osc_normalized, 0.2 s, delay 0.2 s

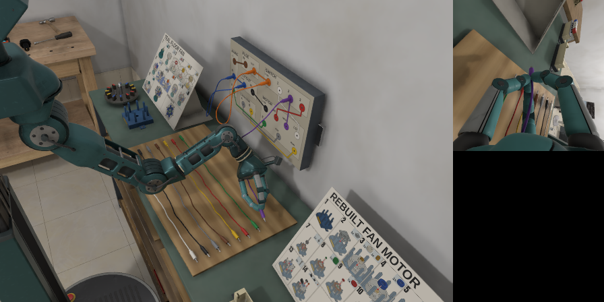R 578 -240 943, -18 -80 -57, -92 -7 39, 0, tips 0 -5 152, 12 7 150, -5 3 153. Base. Camera 121 -834 1766, 38 67 -63, 88 -48 2

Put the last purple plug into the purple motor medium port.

[-0.016, 0.051, 0.090, -0.095, 0.023, 0.202, 1.00, 0.000, 0.000, 0.000, 0.000, 0.000, 0.000, 0.000, 0.000, 0.000, 0.000, 0.000, 0.000]
